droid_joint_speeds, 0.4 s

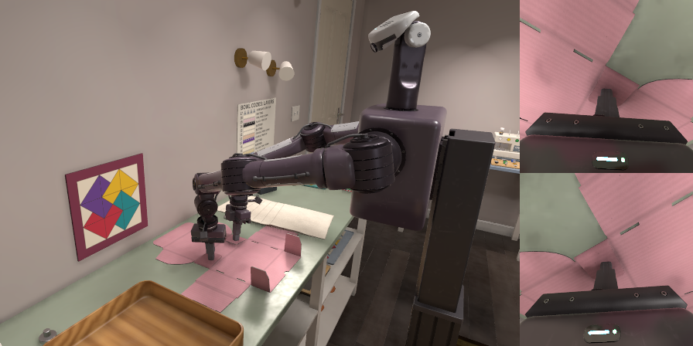R joints 79 9 -111 47 -60 12 67, 613 -81 842, -1 12 -99, -91 42 6, 0. L joints 77 9 -107 46 -62 8 65, 613 78 841, 0 -12 -99, 91 41 -5, 0. Torso joints 812. Base. Camera -38 935 1517, 46 -83 -32, -87 -49 4

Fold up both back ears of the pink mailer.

[0.00, 0.02, 0.00, 0.03, 0.01, -0.02, 0.01, 0.99, 0.01, 0.01, 0.00, 0.01, 0.00, 0.00, 0.01, 0.95, 0.001, 0.000, 0.000, 0.000]
